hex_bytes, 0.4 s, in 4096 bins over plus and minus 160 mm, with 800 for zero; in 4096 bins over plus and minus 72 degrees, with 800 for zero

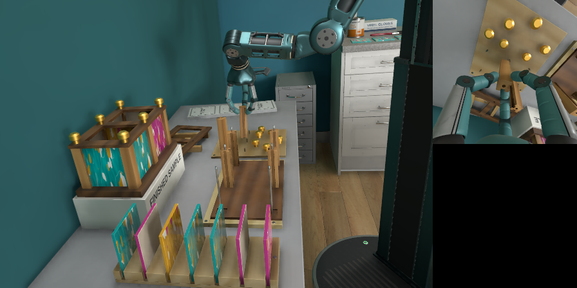R 48 397 1174, -4 100 0, -27 -1 -96, 24, tips 0 -20 152, 18 11 152, -17 10 152. Base. Camera 525, -4 40 91, 99 11 0

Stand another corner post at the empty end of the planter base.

88CA916A172D665A58F068008107F97E47E57E481C7F27F0800800800
